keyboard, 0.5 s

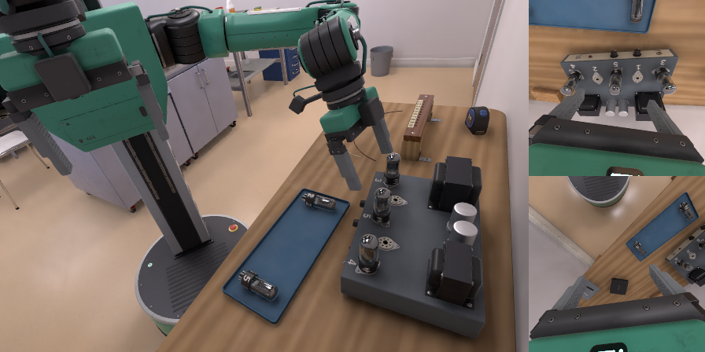R -217 153 306, 0 100 0, 92 0 40, 110. L 133 324 416, 28 93 -25, 67 0 74, 110. Camera 506, -11 60 79, 98 18 0

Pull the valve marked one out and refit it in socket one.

L> d1 f25 s8 k2 q6 l2 x43
